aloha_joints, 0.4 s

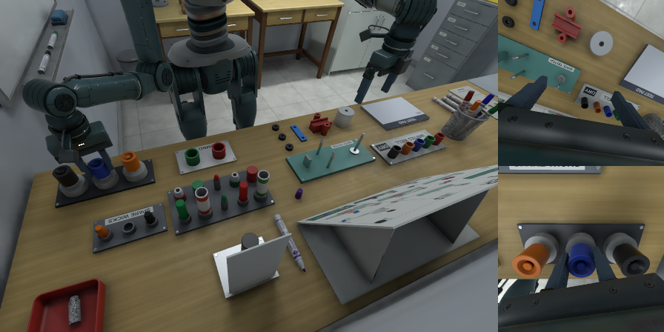R joints 6 -1 51 109 -6 -112 124, 264 -469 60, -2 0 -100, 3 -100 0, 38. L joints 54 47 -57 95 67 -96 39, 481 269 178, 0 0 -100, 0 100 0, 110. Torso joints 508. Base. Camera 785 -370 531, -53 38 -75, 54 84 4
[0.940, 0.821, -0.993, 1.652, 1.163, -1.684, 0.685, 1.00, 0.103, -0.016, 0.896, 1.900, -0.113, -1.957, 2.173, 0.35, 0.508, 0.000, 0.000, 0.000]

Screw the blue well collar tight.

[0.941, 0.819, -0.993, 1.651, 1.163, -1.685, 0.685, 1.00, 0.101, -0.021, 0.899, 1.904, -0.114, -1.957, 2.177, 0.46, 0.508, 0.000, 0.000, 0.000]
